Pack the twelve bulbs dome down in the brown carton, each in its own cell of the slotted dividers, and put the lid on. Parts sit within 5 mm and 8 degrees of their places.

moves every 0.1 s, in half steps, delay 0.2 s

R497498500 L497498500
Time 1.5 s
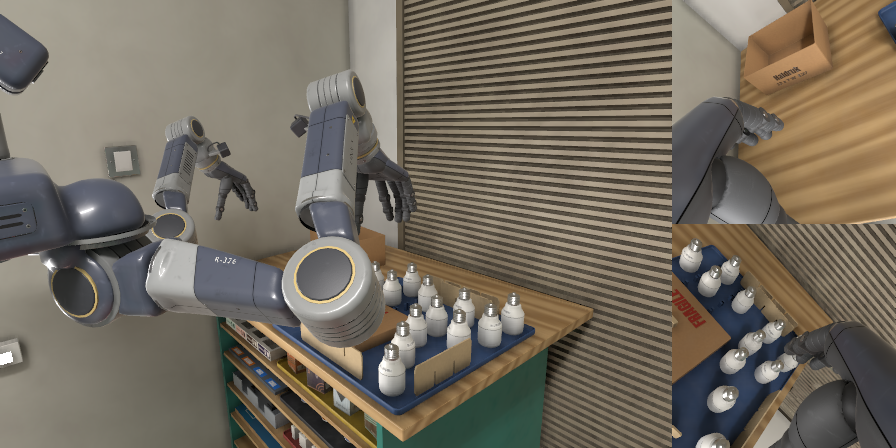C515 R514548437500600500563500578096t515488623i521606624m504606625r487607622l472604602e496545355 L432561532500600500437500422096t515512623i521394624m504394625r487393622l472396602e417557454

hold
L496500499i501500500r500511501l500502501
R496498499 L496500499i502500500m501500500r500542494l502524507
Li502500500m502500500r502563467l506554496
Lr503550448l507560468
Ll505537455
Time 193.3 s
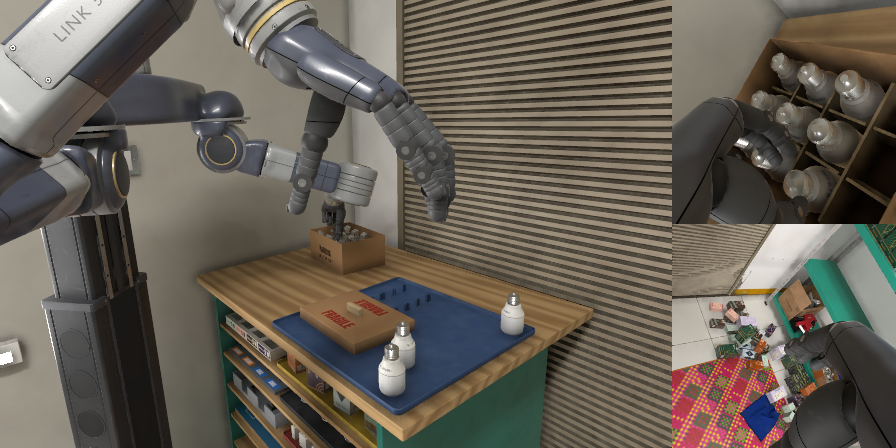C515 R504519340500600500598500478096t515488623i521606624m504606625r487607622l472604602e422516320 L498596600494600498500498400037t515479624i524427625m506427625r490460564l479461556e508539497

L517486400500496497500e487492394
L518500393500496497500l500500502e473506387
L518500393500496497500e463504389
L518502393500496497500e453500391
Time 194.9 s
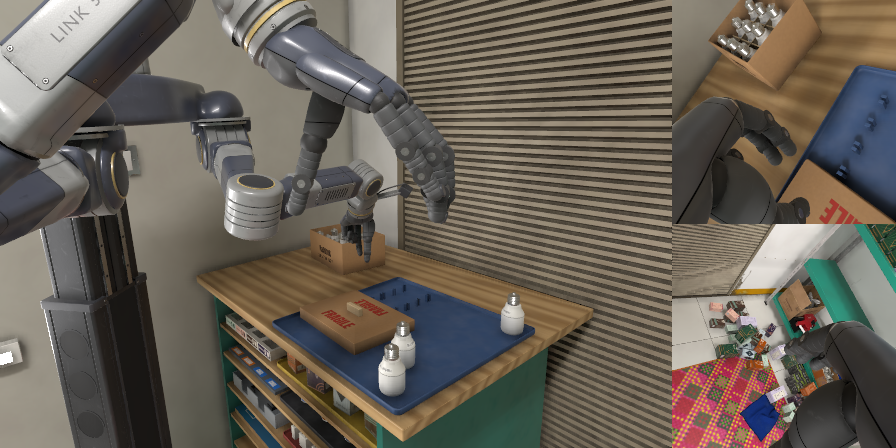C515 R504519340500600500598500478096t515488623i521606624m504606625r487607622l472604602e423516320 L516588509503600500512500401037t515479624i524427625m506427625r490460566l478461559e458537428

L520500394498496496500e463496491
L520500394500496497500e474494493
L521500395500496497500e486492495
L521500395500496497500e494492497
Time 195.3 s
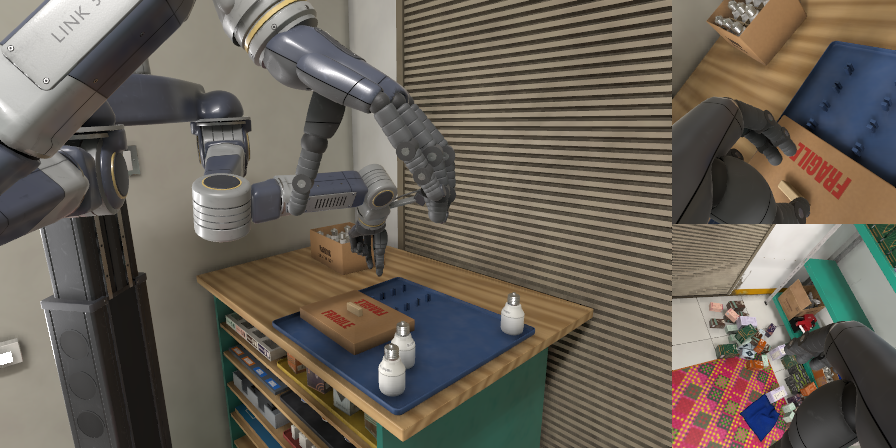C515 R504519340500600500598500478096t515488623i521606624m504606625r487607622l472604602e423516320 L520588485505600501515500401037t515479624i524427625m506427625r490460566l478461559e449535425

L520502394499496499500e501492499
L520504397500496497500e508490500
L519510404500496497500
L512528433
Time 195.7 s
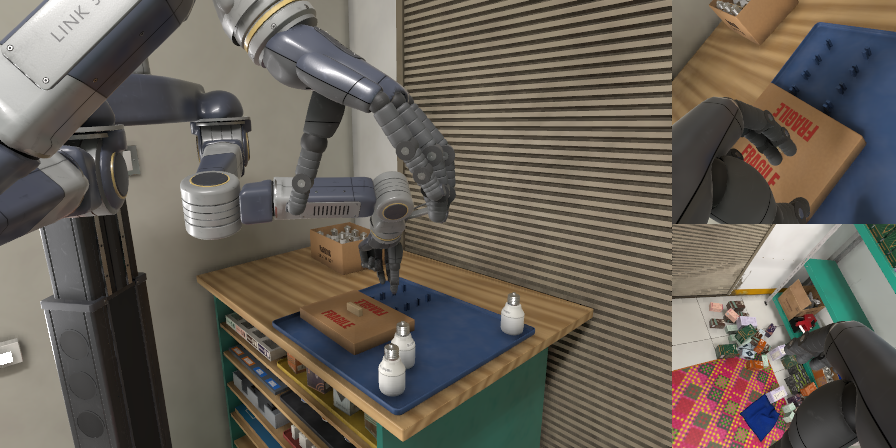C515 R504519340500600500598500478096t515488623i521606624m504606625r487607622l472604602e423516320 L525589461507600502518501402037t515479624i524427625m506427625r490460566l478461559e448534425

L505542467
L501530490
hold
hold
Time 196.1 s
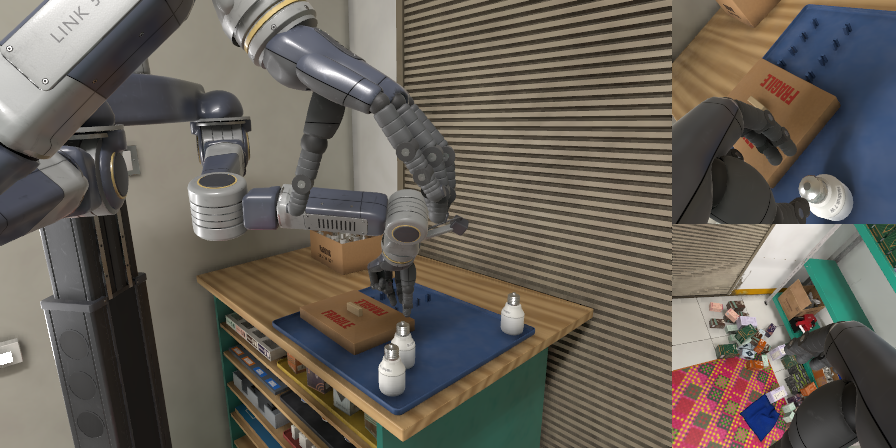C515 R504519340500600500598500478096t515488623i521606624m504606625r487607622l472604602e423516320 L528595448508600503519501402037t515479624i524427625m506427625r490460566l478461559e451536426

hold
hold
hold
L499500504
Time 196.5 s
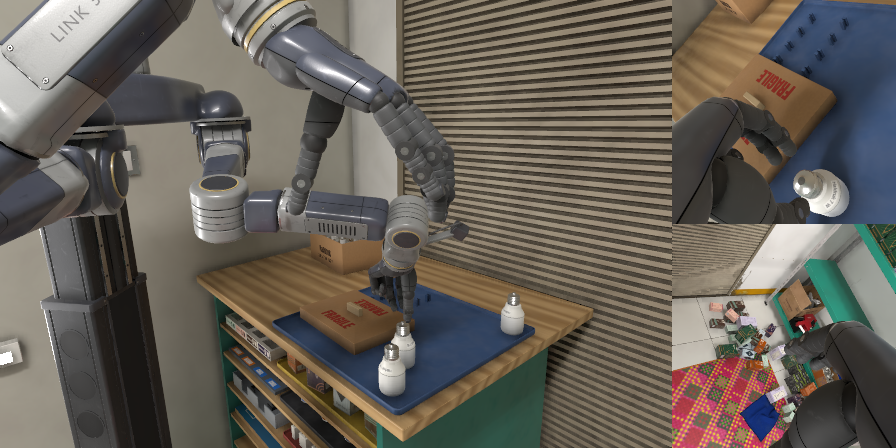C515 R504519340500600500598500478096t515488623i521606624m504606625r487607622l472604602e423516320 L528595448508600502519500402037t515479624i524427625m506427625r490460566l478461559e450536426

hold
L499498504
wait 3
L499518504
L499538504e506514505
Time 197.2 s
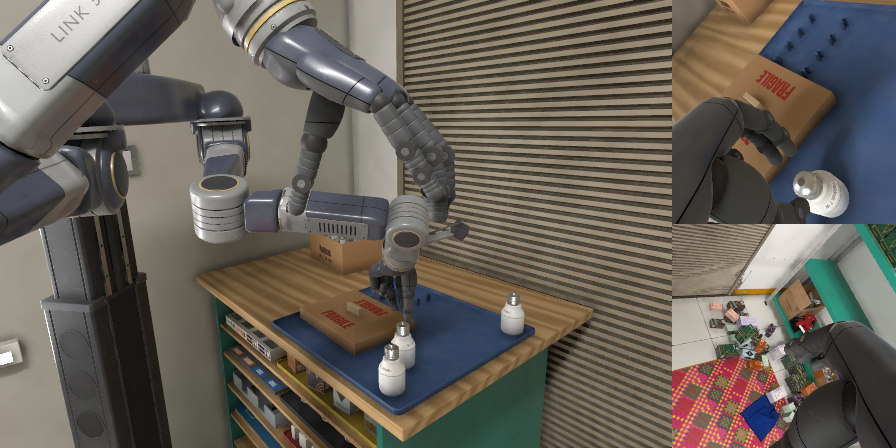C515 R504519340500600500598500478096t515488623i521606624m504606625r487607622l472604602e423516320 L528595448508600502519500402037t515479624i524427625m506427625r490460566l478461559e451536426

L499542504e506514505
L499534504
L497520503
hold
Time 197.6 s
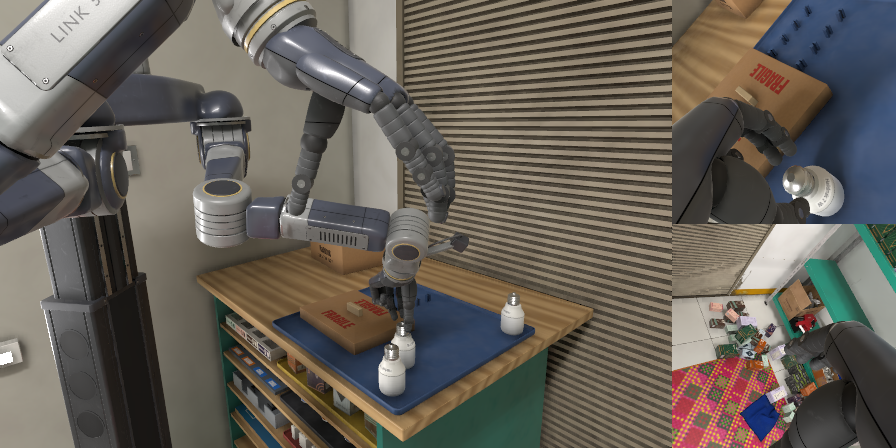C515 R504519340500600500598500478096t515488623i521606624m504606625r487607622l472604602e423516320 L528603449508600502519500402037t515479624i524427625m506427625r490460566l478461559e451540427

hold
Lt500496500i500504500m500504500
Lt500488500i500512500m500512500
hold
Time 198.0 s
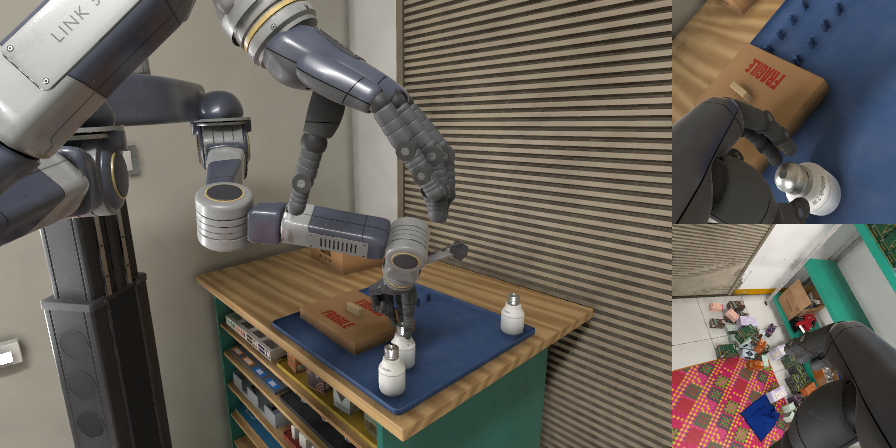C515 R504519340500600500598500478096t515488623i521606624m504606625r487607622l472604602e423516320 L528604449508600502519500402036t515479624i524428625m506428625r490460566l478461559e451540427

Lt501496499i499502499m500502499r500500499
Lt501492498i499502499m500502499r500500497l501500498
Lt501489497i499504499m500504498
Li499505499r500500497l501499497
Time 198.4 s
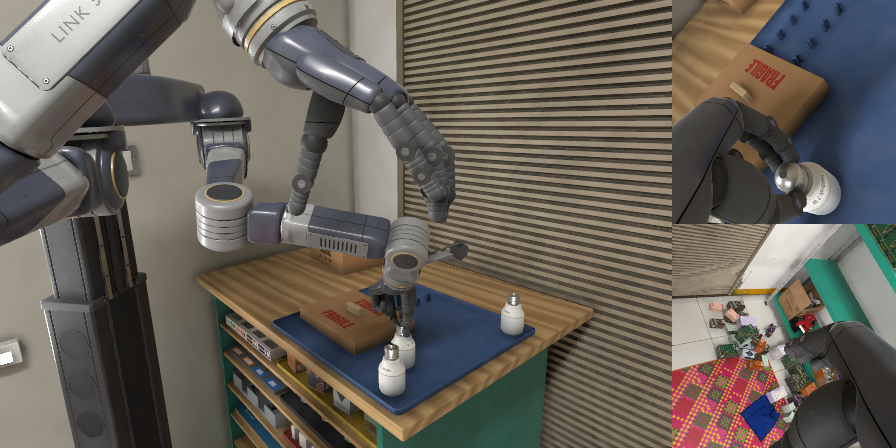C515 R504519340500600500598500478096t515488623i521606624m504606625r487607622l472604602e423516320 L528604449508600502519500402021t515471624i524435625m506435625r490460565l478461559e451540427

Li499507498m500506498r500500497
L499496501t501490498r500500497l501500498
L499472501r500500497l500500498
L500444503l500500498
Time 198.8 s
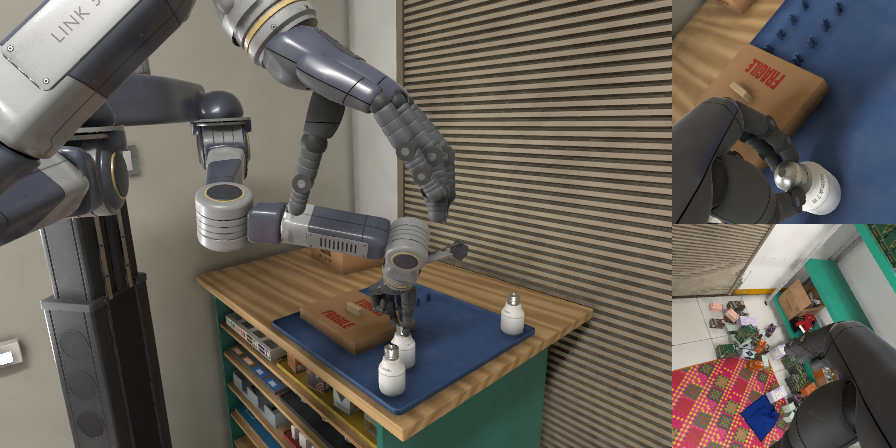C515 R504519340500600500598500478096t515488623i521606624m504606625r487607622l472604602e423516320 L528604448508600502519500402019t515470624i523436625m506436625r490460561l479460556e451540427

L497418503r500499497l500500498e497460489
L497400506e498450487
L498396520500496500500t500489497r500499498l500499498e502452491
L499406540500492500500e510458495
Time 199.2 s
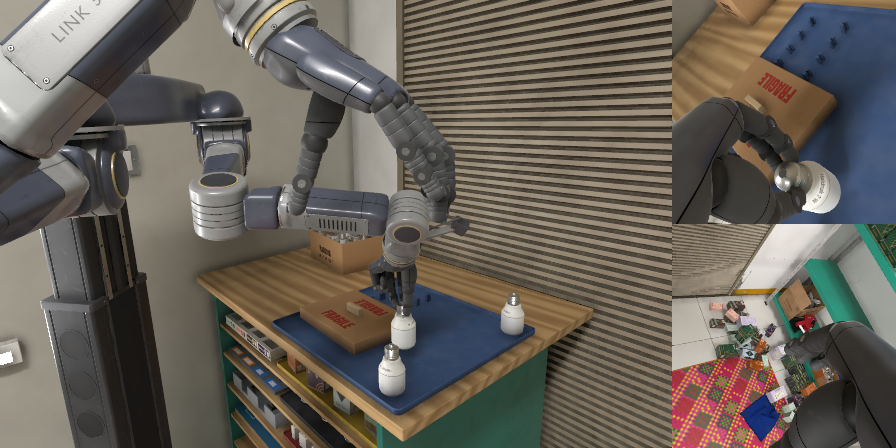C515 R504519340500600500598500478096t515488623i521606624m504606625r487607622l472604602e423516320 L528588449508600502519500402019t515470624i524436625m506436625r490459558l479460553e450532425

L499436569500488500500e514472499
L498468595500484500500r499499499l500499499e526490504
L499490609500482500500e533500508
L497500611500480500500e540506512
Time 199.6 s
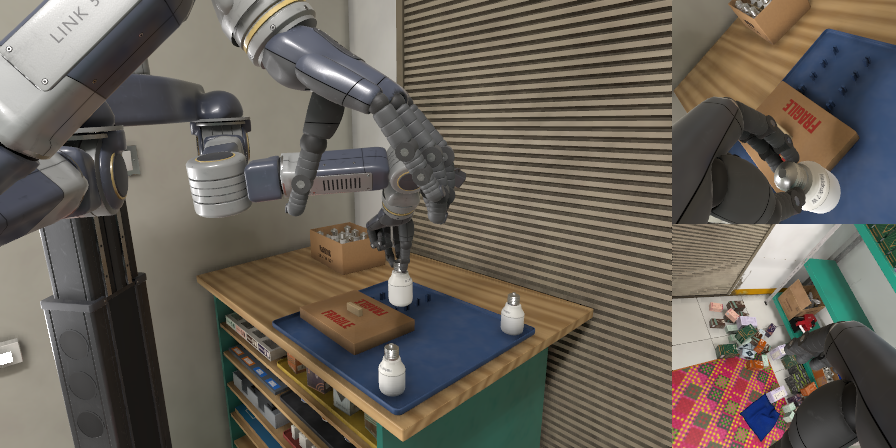C515 R504519340500600500598500478096t515488623i521606624m504606625r487607622l472604602e423516320 L528573462508600502528500404019t514470624i524436625m506436625r490459557l478459552e453526424

L494502611501480499500e548508516
L496500609501482499500e551504519
L497502611500482500500e559502524
L497502611500480500500e567502530
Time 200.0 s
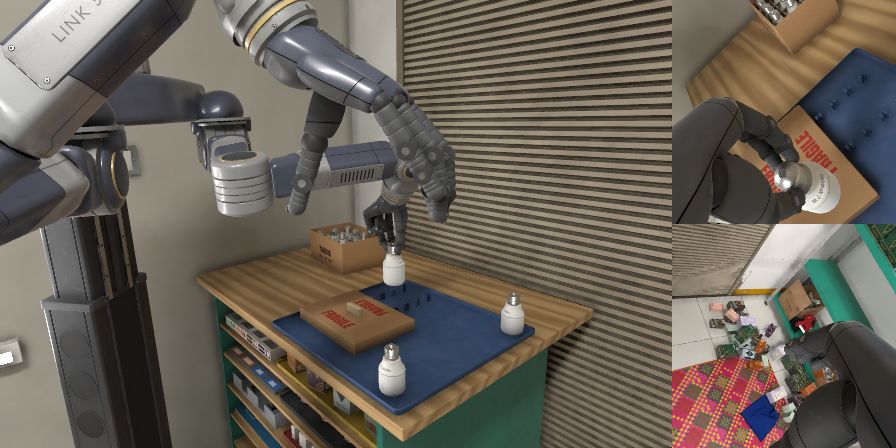C515 R504519340500600500598500478096t515488623i521606624m504606625r487607622l472604602e423516320 L528573486508600503541500409019t514470624i524436625m506436625r490458556l478458551e463527427

L496502612503480500500e566504535
L497500611503482500500e566504540
L497502611500482500500e571504550
L497502611500480500500e572502557
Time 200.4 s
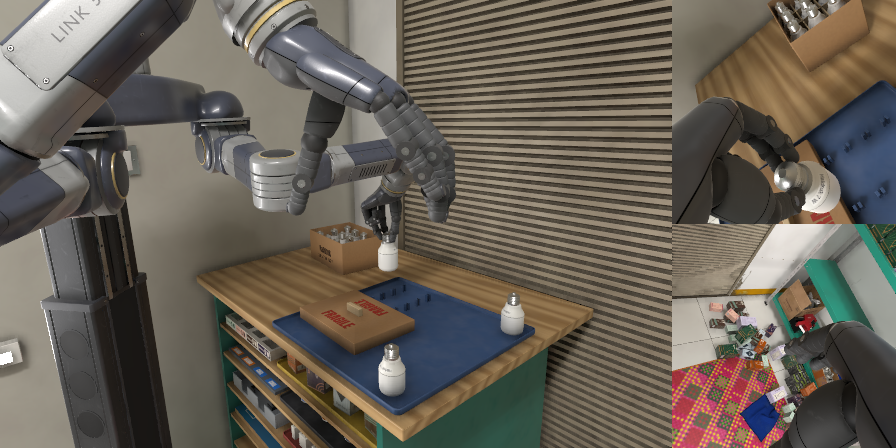C515 R504519340500600500598500478096t515488623i521606624m504606625r487607622l472604602e422516320 L528574510507600505554500416019t514470624i524436625m506436625r490458556l478458551e478527435

L497502611501480499500e570500563
L496502609501482499500e566498567
L496500609501482499500e563496576
L497500611500480500500e561498587
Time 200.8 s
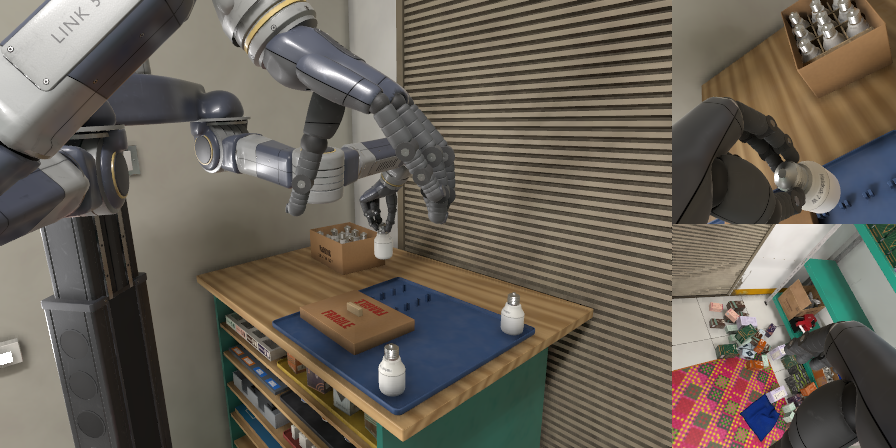C515 R504519340500600500598500478096t515488623i521606624m504606625r487607622l472604602e422516320 L527574534506600506566500425019t514470624i524436625m506436625r490458556l478458551e493526449

L497500611500480500500e554498592
L494502611501482499500e548498597
L496502609501482499500
L497502611501482499500
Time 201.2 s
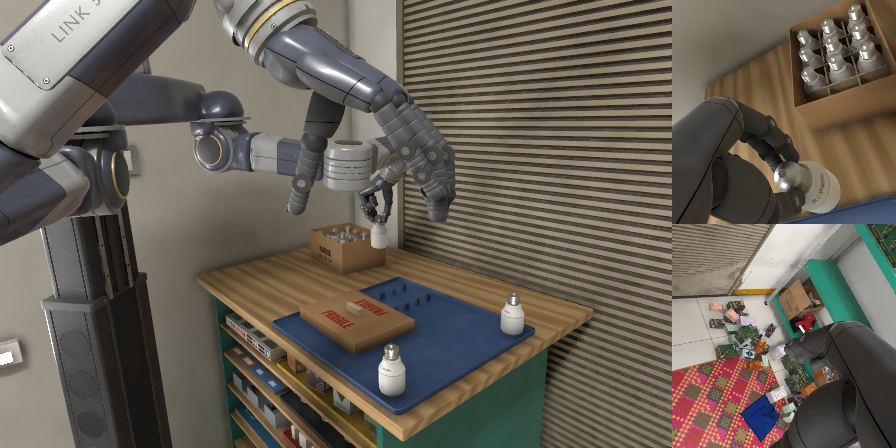C515 R504519340500600500598500478096t515488623i521606624m504606625r487607622l472604602e422516320 L527575558505600506576500435019t514470624i524436625m506436625r490458556l478458551e505526469

L497502611500482500500i500505499r500499499e523498615
L496500609500482500500e515492621
L496500606501480499500e504488622
L497502602501482499500
